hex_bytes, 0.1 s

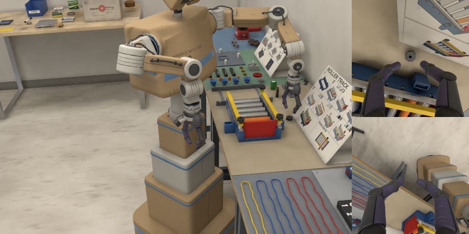R 23 810 1187, 0 100 0, -63 0 77, 27, tips 0 -22 146, 0 21 147. L 514 926 1626, 0 100 0, 44 0 -90, 43, tips 0 30 146, 0 -29 147. Base. Camera 995, -3 50 86, 100 5 0

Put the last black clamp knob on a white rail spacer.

800800800800800800C8A8008008008008008007FD7FD89E800800800A90800800800800800800800800800
